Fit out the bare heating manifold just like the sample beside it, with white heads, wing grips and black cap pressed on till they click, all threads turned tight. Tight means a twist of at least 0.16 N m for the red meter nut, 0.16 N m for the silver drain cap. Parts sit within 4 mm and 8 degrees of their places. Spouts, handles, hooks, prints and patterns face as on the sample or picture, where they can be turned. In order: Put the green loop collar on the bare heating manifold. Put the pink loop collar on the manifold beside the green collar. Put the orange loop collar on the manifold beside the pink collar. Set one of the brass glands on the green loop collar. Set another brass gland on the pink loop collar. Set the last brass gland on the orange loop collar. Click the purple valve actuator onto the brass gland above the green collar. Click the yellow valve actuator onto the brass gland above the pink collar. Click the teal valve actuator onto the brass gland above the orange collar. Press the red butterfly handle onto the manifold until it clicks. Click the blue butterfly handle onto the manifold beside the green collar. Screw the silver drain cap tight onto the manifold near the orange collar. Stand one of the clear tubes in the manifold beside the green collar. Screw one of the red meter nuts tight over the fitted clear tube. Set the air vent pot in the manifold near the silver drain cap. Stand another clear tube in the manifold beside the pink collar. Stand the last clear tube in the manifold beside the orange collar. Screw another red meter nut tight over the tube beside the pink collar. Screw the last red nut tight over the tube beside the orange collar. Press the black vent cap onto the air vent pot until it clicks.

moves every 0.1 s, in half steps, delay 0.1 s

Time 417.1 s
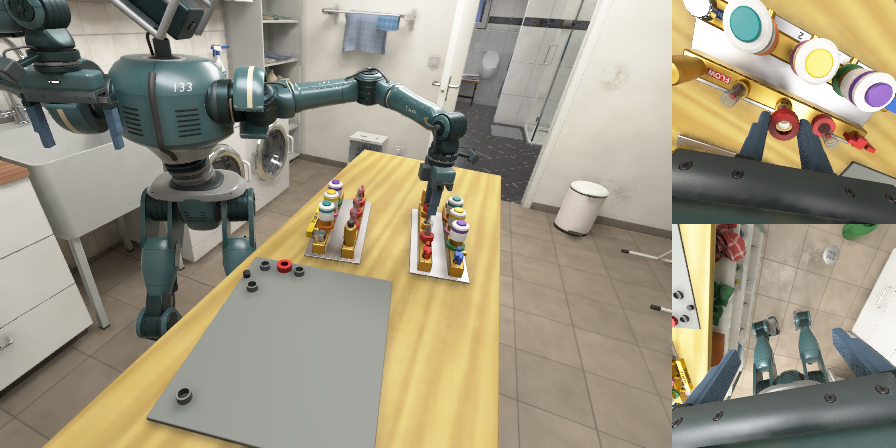C531 R383565409500600500400500492110e309521417 L563610450500600499500499400033e522548512

L500510500
L500512500
L500512500
L500512500
L500510500
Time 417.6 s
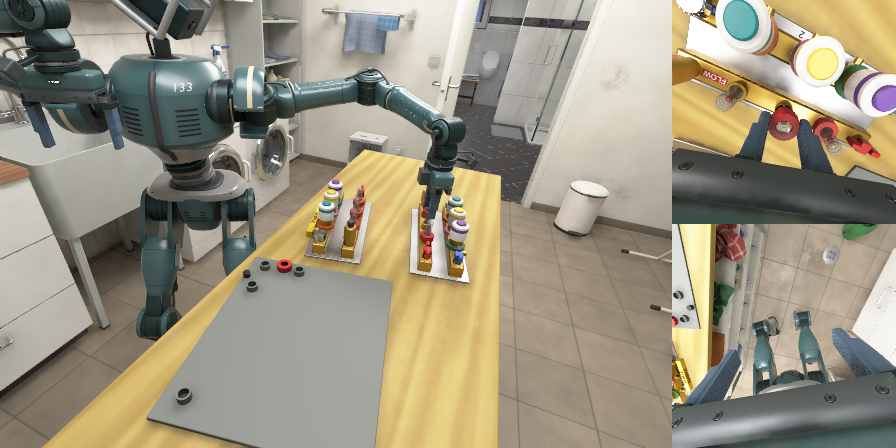C531 R383565409500600500400500492110e309521417 L563613450500600499500499400033e522548512

L500510502
L500512502
L500512500
L500510498
L500510500
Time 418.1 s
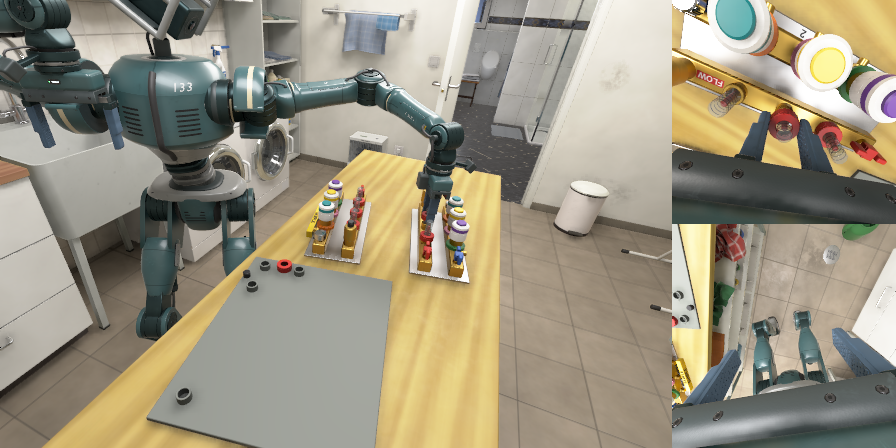C531 R383565409500600500400500492110e309521417 L563616450500600499500499400033e522548511

L500512502
L500512500
L500510500
L500510500
L500510500
